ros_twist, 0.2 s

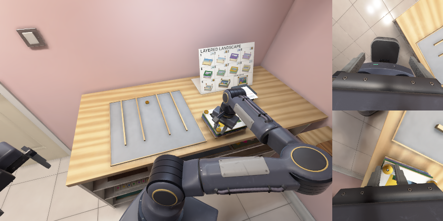R -56 -579 73, 0 1 -100, 94 -33 0, 33. L 376 -12 292, 0 0 -100, 0 -100 0, 110. Base. Head -64 48. Camera 4 -73 691, 29 -61 -74, -90 -43 0

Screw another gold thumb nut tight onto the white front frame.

right_twist: {linear: {x: 0.000, y: -0.001, z: -0.002}, angular: {x: 0.00, y: 0.00, z: 0.00}}
right_gripper: {position: 0.000}
left_twist: {linear: {x: 0.000, y: 0.000, z: 0.000}, angular: {x: 0.00, y: 0.00, z: 0.00}}
left_gripper: {position: 0.110}
cmd_vel: {linear: {x: 0.000, y: 0.000}, angular: {z: 0.00}}
head: {pan: 0.00, tilt: 0.00}
